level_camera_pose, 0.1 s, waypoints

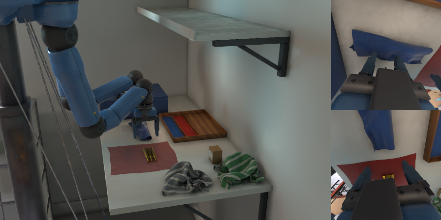R -96 655 1437, 0 100 0, 97 0 23, 90. L -146 656 1608, 1 100 0, 23 0 -97, 53. Base. Camera 709, 0 35 94, 100 1 0
R476664609500600500597500523090 L463664652501600500523500403053 B500500500

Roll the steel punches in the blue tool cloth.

L466664653501600500523500403058
